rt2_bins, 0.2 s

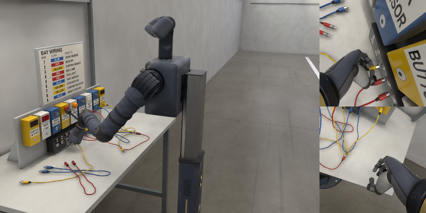R 309 -489 210, -50 21 -84, 84 -12 -53, 10, tips 18 29 107, 17 65 108, 6 43 75, -10 40 66, -22 39 60. L 625 7 38, 54 -51 -67, -6 -81 58, 1, tips 15 -35 105, 18 -58 108, 7 -45 63, -11 -43 55, -22 -42 50. Base. Camera -420 1534 803, 29 -91 -29, -95 -31 2

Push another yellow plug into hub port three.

0 128 128 128 128 128 128 227 128 128 128 128 128 128 128 128 128 128 128 128 128 128 128 128 129 128 128 128 127 255 128 128 128 128 128 128 128 128 128 128 128 128 128 128 128 128 128 128
